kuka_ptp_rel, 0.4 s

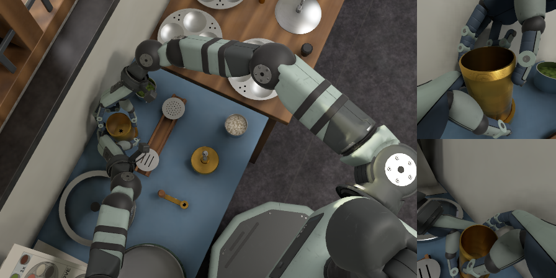R joints 97 10 33 50 -22 -42 -19, 612 -5 89, -40 46 -79, 76 65 0, 62, tips 13 1 105, 20 76 106, 5 76 106, -9 34 55. L joints 91 21 52 85 5 26 -8, 608 -3 16, 13 -66 -74, -98 -20 0, 64, tips 13 0 105, 19 -76 106, 6 -77 105, -9 -36 46. Torso joints 705. Base. Camera 252 125 1272, 13 -19 -97, -80 -61 1

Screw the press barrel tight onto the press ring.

R: PTP_REL {A1 10.31, A2 3.66, A3 -2.71, A4 24.92, A5 8.87, A6 29.34, A7 7.78}
R: GRIP(56.6)
R: SET_thumb({thumb_x -0.1, thumb_y -2.2, thumb_z 0.0})
R: SET_index({index_x -0.1, index_y -5.4, index_z 0.0})
R: SET_middle({middle_x 0.0, middle_y -6.4, middle_z 0.0})
L: GRIP(48.9)
